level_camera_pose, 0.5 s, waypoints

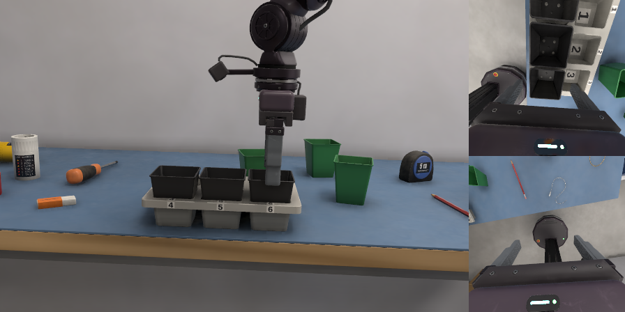R 508 -95 535, 0 100 0, 99 0 -14, 110. L 62 154 643, 0 100 0, 5 0 100, 98. Camera 247, 1 21 98, 100 -3 0
R627476384500600500599500486110 L515539411500600500505500600098

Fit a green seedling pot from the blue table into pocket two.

L534531426500600500516500599098
